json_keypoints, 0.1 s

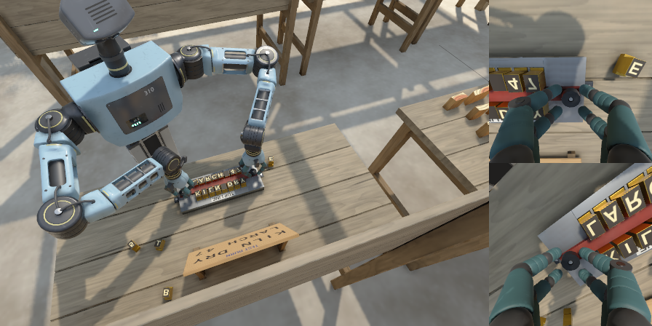R 299 -48 923, 0 0 -100, 85 52 0, 24, tips 19 -20 131, 19 20 131, -19 20 131, -19 -21 131. L 422 225 924, 1 0 -100, 43 90 0, 24, tips 19 20 131, 19 -20 131, -19 -20 131, -19 20 131. Base. Camera 797 -151 1791, -41 36 -84, 68 74 -1
{"right": {"points": [298.9, -47.2, 1043.5, 280.7, -59.3, 923.4, 318.1, -36.3, 923.5], "thumb": [18.6, -20.1, 131.0], "index": [18.6, 20.0, 131.0], "middle": [-18.6, 19.9, 131.0], "ring": [-18.6, -20.5, 131.1]}, "left": {"points": [421.3, 225.1, 1044.3, 431.5, 244.9, 924.3, 412.7, 205.1, 924.2], "thumb": [18.7, 20.0, 131.1], "index": [18.6, -20.2, 130.8], "middle": [-18.6, -20.2, 130.9], "ring": [-18.6, 19.8, 131.0]}, "base": [0.0, 0.0, 0.000]}

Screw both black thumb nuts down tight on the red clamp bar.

{"right": {"points": [298.9, -47.0, 1044.1, 289.9, -66.9, 924.1, 309.0, -27.6, 924.1], "thumb": [18.7, -19.7, 131.3], "index": [18.6, 19.9, 131.1], "middle": [-18.6, 19.8, 131.1], "ring": [-18.6, -20.2, 131.0]}, "left": {"points": [420.5, 225.3, 1044.5, 417.8, 247.3, 924.6, 424.5, 203.8, 924.5], "thumb": [18.7, 20.0, 131.2], "index": [18.6, -20.1, 131.6], "middle": [-18.6, -20.6, 131.0], "ring": [-18.6, 19.7, 131.0]}, "base": [0.0, 0.2, 0.000]}
